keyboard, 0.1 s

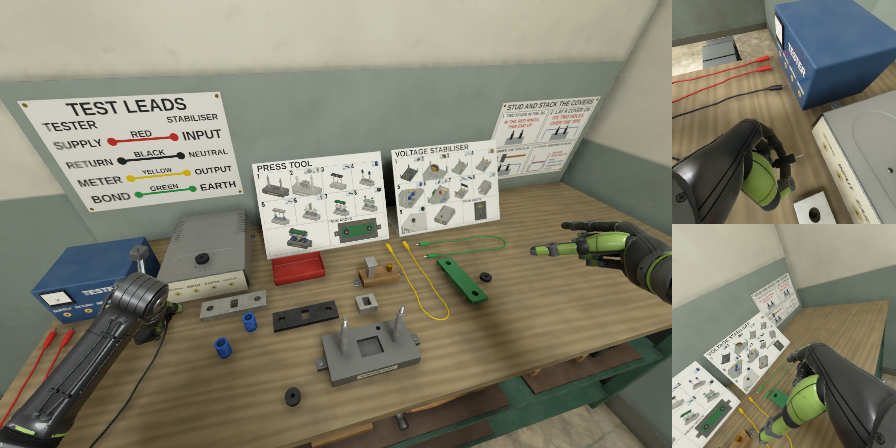R 372 288 352, -50 50 71, 82 1 57, 72, tips 15 -12 123, 15 106 124, 6 43 74, -10 40 66, -21 39 60. L -398 565 391, 20 82 53, 90 -37 24, 2, tips 18 -34 106, 19 -57 108, 7 -45 63, -10 -43 56, -22 -42 51. Base. Camera 602, 0 59 81, 100 0 0

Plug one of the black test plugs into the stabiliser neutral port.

R> x1 L> a1 f3 w7 q1 x2
